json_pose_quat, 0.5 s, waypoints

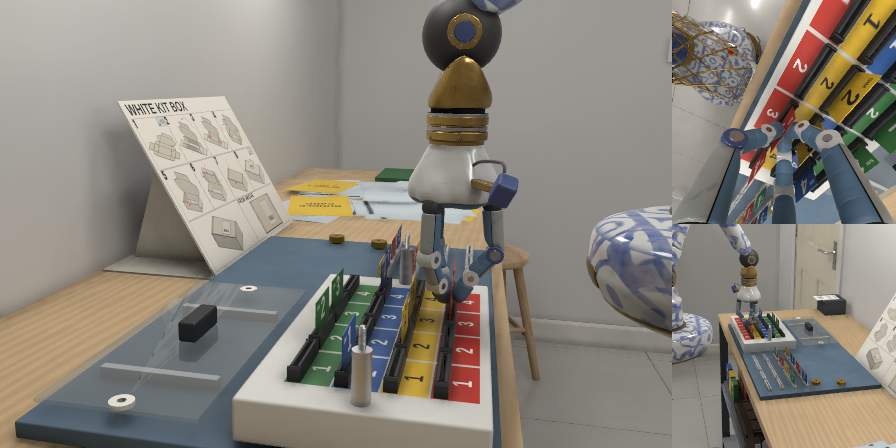R 385 167 93, -1 1 -100, 100 1 -1, 0, tips 0 -9 146, 6 3 146, -5 3 147. Base. Camera 360 818 298, 21 -95 -21, -97 -22 2
{"arm": {"position": [0.385, 0.167, 0.093], "rotation": [0.005, -0.702, -0.712, 0.000], "gripper": 0.000, "thumb": [0.000, -0.009, 0.146], "index": [0.006, 0.003, 0.146], "middle": [-0.005, 0.003, 0.147]}, "base": [0.000, 0.000, 0.000]}

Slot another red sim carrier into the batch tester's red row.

{"arm": {"position": [0.386, 0.167, 0.092], "gripper": 0.008, "thumb": [0.000, -0.017, 0.146], "index": [0.013, 0.007, 0.146], "middle": [-0.012, 0.007, 0.146]}}
